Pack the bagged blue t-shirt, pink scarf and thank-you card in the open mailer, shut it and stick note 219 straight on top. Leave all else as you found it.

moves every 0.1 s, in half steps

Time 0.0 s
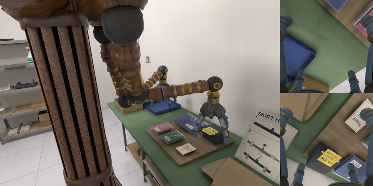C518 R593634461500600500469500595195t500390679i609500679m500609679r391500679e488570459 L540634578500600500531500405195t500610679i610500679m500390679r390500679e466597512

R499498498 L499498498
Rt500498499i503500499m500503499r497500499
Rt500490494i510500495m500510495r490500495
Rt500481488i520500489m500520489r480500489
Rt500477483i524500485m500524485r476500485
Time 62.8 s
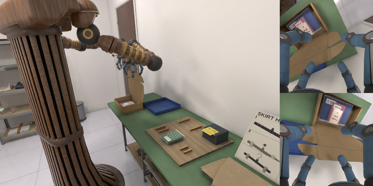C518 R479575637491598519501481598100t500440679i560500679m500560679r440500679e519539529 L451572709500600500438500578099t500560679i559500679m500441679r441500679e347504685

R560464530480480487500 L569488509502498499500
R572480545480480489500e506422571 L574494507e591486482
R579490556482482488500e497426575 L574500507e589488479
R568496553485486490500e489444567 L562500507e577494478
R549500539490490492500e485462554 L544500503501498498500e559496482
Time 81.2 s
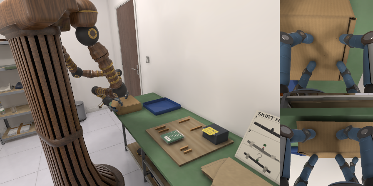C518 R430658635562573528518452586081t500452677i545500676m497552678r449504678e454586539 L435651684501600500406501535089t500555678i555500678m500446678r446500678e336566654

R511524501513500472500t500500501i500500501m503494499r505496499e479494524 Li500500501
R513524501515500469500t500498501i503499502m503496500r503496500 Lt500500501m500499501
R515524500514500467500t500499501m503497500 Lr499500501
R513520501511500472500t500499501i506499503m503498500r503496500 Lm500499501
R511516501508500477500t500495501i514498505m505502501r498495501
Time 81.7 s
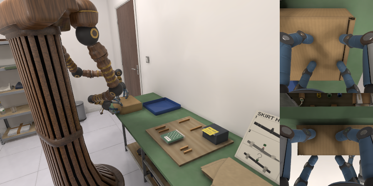C518 R431661636578551535504439579081t500452678i542501675m496553678r448505678e446585545 L435651684501600500406501535089t500554679i554499679m499446679r445500679e336565654

R511512501507500486500t500493501i517498506r498494501 Li501502501
Ri518498506m506501501
Rt500498500i515500504m507499500r500493500 Li502502501
R508504500499502498500i513501503r501492500 Lt500501500m502499500
Rt500501500m507498499r502492499 Li502502501
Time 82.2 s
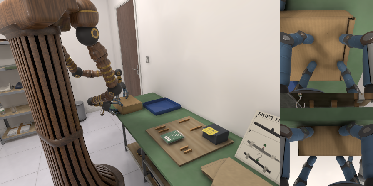C518 R432662636581545537500437577091t500445679i556498679m498556679r444502680e444585546 L435651684501600500406501535089t500554679i554499679m499445679r445501679e336565654

R506504500i508502502m507498499r502492499 Li503502501r500499501
Rm508497499r503492499 Li503503501
Ri505503501 Lt500501500m501499500
R506502500m508496499r504492499 Lr501499500
R509500502i503504501r505492499 L498512494i504503501m499500500
R511498503500500500500i501504501m507495499 Lt500499500m499501500
R514500505501500502500i499505501 L497514495r501498500
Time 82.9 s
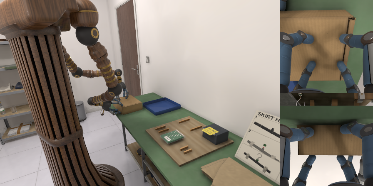C518 R432661636581545537500437578089t500446679i560497680m501555679r445499679e445585546 L435651684501600500406501535091t500555679i554499679m501445679r445501679e336566654

R518500506501500502500i498506500r504494499
R522502507501498502500i496507500r504495500 Li505504501m499501500
R520502507i495508500m505496500r505496500 L498514494
Ri493508500
R509502502500502500500i493509499r506497499
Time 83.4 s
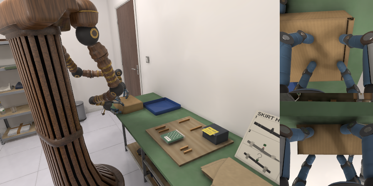C518 R435661637579547539499438578088t500446679i559499680m501554679r445497679e448585545 L435651684501600500406501535089t500554679i554500678m499445679r444500679e336566654

Ri491509499m504496500r506498499 Lr502499500
Ri491508499 Lt500501500i506503502m502501500
Ri490507499r506499499 L498502494t500507500i512503501m502495500r496499500
Ri490507498 L502482493t500515500i519502501m502487500r489499500
R507502502i490505498m504496499r507499498 L518468491499500502500t500517500i525501500m500483500r482499500
R501502498 L541466483498500507500t500513500i514498499m500485500r484500500
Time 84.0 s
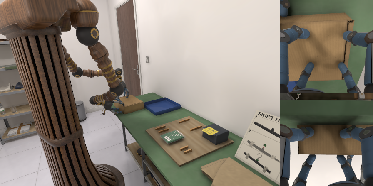C518 R436661638580547538499438578089t500446679i552505679m501555680r445499679e448585545 L437648684500600500406500535114t500568679i572503680m501434679r434499679e338565655

Rr507499498 L559478474496498509500i504498499r491501500
Ri496501499m503495498 L568488474496498509500i498498500
Ri497500499 L568492474496498509500
Ri498499500 L568492474496496509500i498499500e589470501
Ri499498500m502494498 L566492474496496507500e591468499
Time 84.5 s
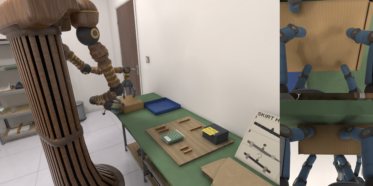C518 R436661638580547538499437578089t500446679i551505678m501555679r447500679e448585545 L454645677491599495406493533129t500574679i576500679m500425679r426500679e360558657

Ri499497500r506499499 L566494474496498507500
Ri500497500 L568494474496498507500
Ri501496501 L567494472498496509500
Rm501495499r505499499 L558504476498496507500
Ri502497501 L542520485499498504500
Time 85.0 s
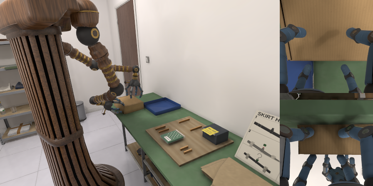C518 R436661638580546538499437578088t500446679i551501679m502554678r447500679e448585545 L472644671483598491406486530129t500575679i575500679m500425679r426500679e385550651

Ri502498500m500494499 L525532493
Rr504499499 L512540499500500500500
Ri502500500 L500536500
Ri501501500 L492524494
Rm500495500 L487512491
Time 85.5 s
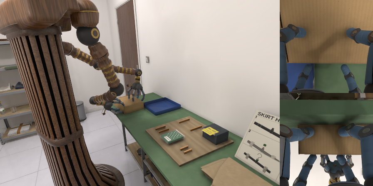C518 R436661638580546538499437578088t500446679i553499679m501553678r447500678e447585545 L475653670481598490406485530129t500575679i575500679m500425679r426500679e394550645

Rr503499500 L482508488
L485504491
L490504494
L495504495
Li501502501m500501500
Rr502498500
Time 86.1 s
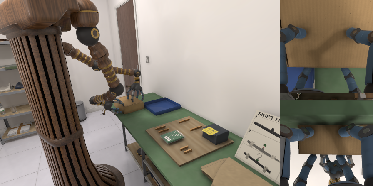C518 R436661638580546538499437578087t500446679i553500679m500553679r447500679e447585545 L472654668482598490406486530130t500575679i574499678m499424679r424499679e390552646

R504502499m501496499 Lr502502500
R509500502499498502500 L493504496i502502501
R514500505497496505500 L493506496
R519502508i500501500m501497500 L490506494m501502500r503503500
R521502509499498504500m502498500r502499500
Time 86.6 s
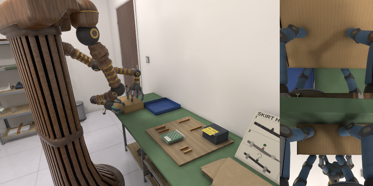C518 R437661638578548539499438579086t500446679i554498678m499552678r447500679e450585544 L472654668482598490406486530131t500575679i574500679m499424679r423498679e390552647

R523502510i500503501m502499500 L490508494i502502500m502503500r504504500
R525502510499498502500r502499499e520492505 L490508494m503504500r505505500
R525500510499498502500i499505501m503499500r502498499 L490508492
R523500508 L490508492m504505500r506506500
Ri499506501m504499500
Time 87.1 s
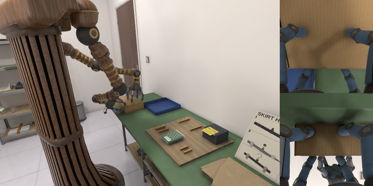C518 R439661640575552541499439579087t500446679i554497678m498553678r446501678e454584543 L472654668483598490406487530132t500575679i575500679m497423679r422498678e389553647

Ri499507501 Li500501501m506506501r508507501
Rm504500500r502497500
Rt500501500i499508501 Lm507507501r509508501
R506496500i499509501m505500500 Lr510508500
R487486491m505500501 L495508495m508508500r511508500
R479484489t500501500i498510501e488508493 Lr511508499
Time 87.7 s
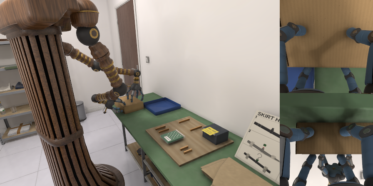C518 R437659639576552540499439580087t500446679i555503680m503553679r448498678e454585543 L472654668482598490406486530129t500575679i579503679m501427679r426502679e389553647

R485488491i497506500m499500500r499500500e478516481 Lt500499500i499498500m504504500r505504500
Ri498501500m497500500r499502501e473520468 Lt500495500i492497500m499504500r505499500
Ri499496499e470520464 L497506495t500493500i489497500m498506500r506498500
R499498498500500500500t500499500i500494499r499501500e470520464 L497506495502500499500t500494500i491497500m499505500r505498500
Re469520467 Lt500497500i494498500m500503500r503499500
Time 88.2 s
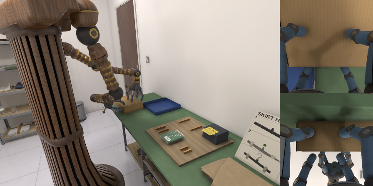C518 R436658638576552539500440580087t500446679i553502679m500553679r447500679e447590535 L472654668481598490406485530125t500572679i576502679m500428679r428500679e390552647

Re469518469 Lt500499500i497498500m500501500r501500500
Ri501499500e467516469 Lm500500499r500501500
Re468512471 Lt500501500i498498500r499500500
Re469510475 Li499498500m501499500
Re471510477 Lr499500500
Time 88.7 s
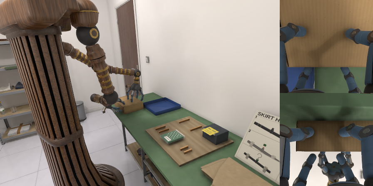C518 R436658638576552540500440580088t500446679i554500679m500553679r446500679e438594526 L472654668481598490406485530126t500572679i577502678m500426679r426500679e390552646

Re472510480
Re473506482
Re476504486 Li500498500
Re478504487 Lr499500500
Rt500501500i499500500m500498500r501500500e480504489 Li499498501
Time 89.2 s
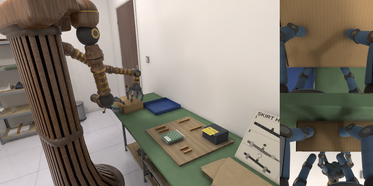C518 R436658638576552540499440580088t500446679i554500679m500553679r446500679e430596521 L472654668481598490406485530127t500572679i577502678m500426679r426500679e390552646

R487476491t500507500i493500500m500493500r506500500 L504494501t500492500i486498500m500514499r513500499
R474446480499498498500t500512500i488500500m500487500r512500500 L514480505t500480497i469498496m500531495r531500495
R487434460490492494500t500512500i488500500m500487500r512500500 L512458505t500469493i454499489m500545488r545500488e506478515
R516438442478486487500t500512500i488500500m500487500r512500500 L502440501i465500490m500535489
R535450437475484484500t500512500i488500500m500487500r512500500 L493444506501498498500t500478494i471500490m500529490r529501490
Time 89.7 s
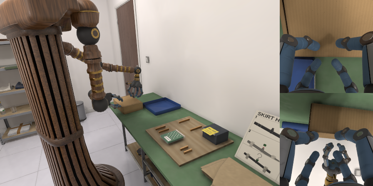C518 R435646631575552540492447584058t500461679i540500679m500539679r459500679e422598507 L474647670482598490406485530056t500543673i534500670m500467669r467499669e389549650

R525472460484490488500t500512500i487500500m500487500r512500500 L493470504501498498500t500512506i521500509m500478510r478501510
Rt500511500i488500500m500493500r512500500 Lm500471512
Rt500505500i494500500m500494500r506500500
Ri498500499m500498499
Rt500504498i494500497m500492497r505500497 L499498498r497500500
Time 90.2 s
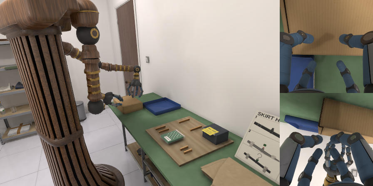C518 R439643627576551540486454587032t500474679i526500679m500526679r473500679e417599500 L473643671483598491405486529089t500555679i554500679m500446679r446500679e387549651

Rt500501500i498500500m500499500r503500500
R500496494 L497494497
R520484472488494495500m500502501r500500501 L491484504502498499500
R542472446477486490500 L484472517505494497500
R558466429474484486500 L474468527507490494500
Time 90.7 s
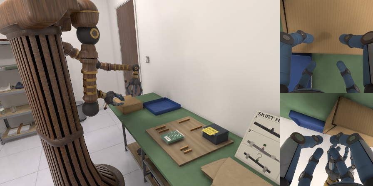C518 R445639619576552539478465591030t500475679i525500679m500525679r476500679e411598491 L471639673485599493404487526089t500555679i555500679m500445679r445500679e383549654

R568464422473484484500 L468472537508488492500
R570470430478486487500 L468474544508488492500
R565480441483490490500 L469476545508488492500
R566486445488494493500 L470476545508488492500
R570488444490496494500 L470476545509486494500e457498517
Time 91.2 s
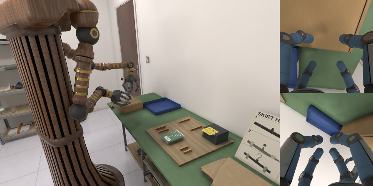C518 R463633602576552538466483592030t500475679i525500679m500525679r476500679e400593472 L462633686493600499401494514089t500555679i555500679m500445679r445500679e368552659

R576492443493498496500 L469474545511486493500e458496519
R582496441495498497500 L468472544510488491500
R589500439497498497500 L469474541508488492500
R594504440498498499500 L472478536507490494500
R592506441496498499500 L485486522505494497500
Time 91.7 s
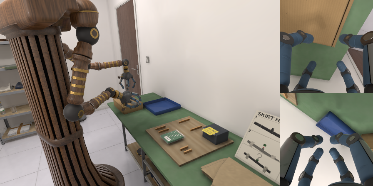C518 R487633587576553538463488592030t500475679i525500679m500525679r476500679e396590463 L455626698500600507400500502089t500555679i555500679m500445679r445500679e356552663

R587504444493498498500 L495494505
R584508443489494497500
R587506438486492493500
R588504433481488491500 L499498498
R587504432477486490500
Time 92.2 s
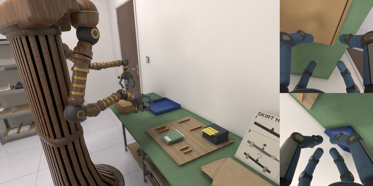C518 R511635570576554537455503589030t500475679i525500679m500525679r476500679e400589458 L455626698500600507400500502089t500555679i555500679m500445679r445500679e355553663

R586502428472482487500
R583500424467478484500
R582498420460474482500
R581498417456472481500
R579496413451468478500
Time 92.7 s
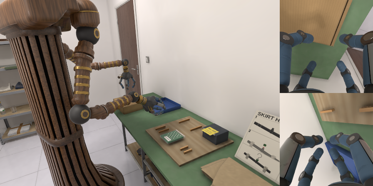C518 R532635551576555536440536572030t500475679i525500679m500525679r476500679e412587447 L455626698500600507400500502089t500555679i555500679m500445679r445500679e355552663

R576494410446464475500
R572492405443462474500
R570492403441462472500
R570492403440460470500
R567494402439458471500
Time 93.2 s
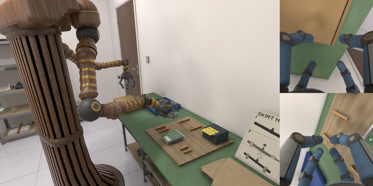C518 R555633523577554534440579509030t500475679i525500679m500525679r476500679e434572423 L455626698500600507400500502089t500555679i555500679m500445679r445500679e355552663

R565494400439458471500
R563498401440460470500
R560504399445462473500e555428457
R557508400448464474500e526452473
R555512401453468477500e512470482
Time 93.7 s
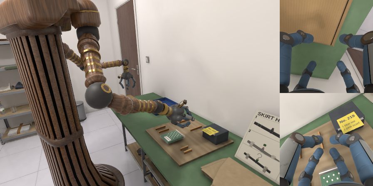C518 R571634499578553534466581452030t500475679i525500679m500525679r476500679e452550407 L455626698500600507400500502089t500555679i555500679m500445679r445500679e355552663

R553520401458472480500
R553526403464476481500
R550532408471478483500
R541530421478484487500
R529522439485490491500
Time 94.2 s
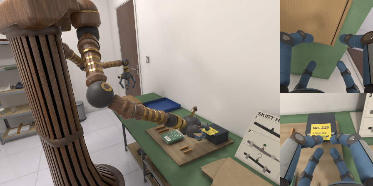C518 R585642474579551535493564424030t500475679i525500679m500525679r476500679e453549407 L455626698500600507400500502089t500555679i555500679m500445679r445500679e355552663

R514512467492494494500
R501502489
hold
hold
R498498501
hold
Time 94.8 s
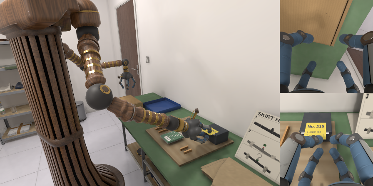C518 R587644470579550536497562421030t500475679i525500679m500525679r476500679e452551408 L455626698500600507400500502089t500555679i555500679m500445679r445500679e355552663

L496498499
R494496502 L494498502
L494500502
R496496501 L494500502
hold
